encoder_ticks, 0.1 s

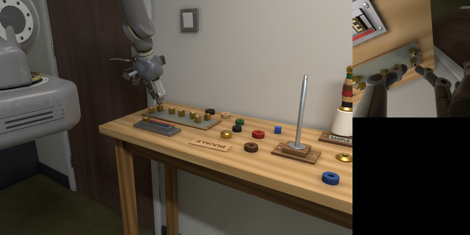R joints -17 36 6 112 -16 10 -42, 620 236 76, 36 17 -92, 23 94 26, 19, tips 0 -22 176, 30 124 157, 0 20 178, -30 125 157. Torso joints 810. Camera -72 -559 348, 67 67 -32, 70 -71 -2
1850,2460,2115,3328,1866,2161,1571,19,0,-22,176,30,124,157,0,20,178,-30,125,157,810

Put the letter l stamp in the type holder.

1754,2496,2039,3263,1774,2217,1543,19,0,-22,176,30,124,156,0,20,178,-30,125,157,810
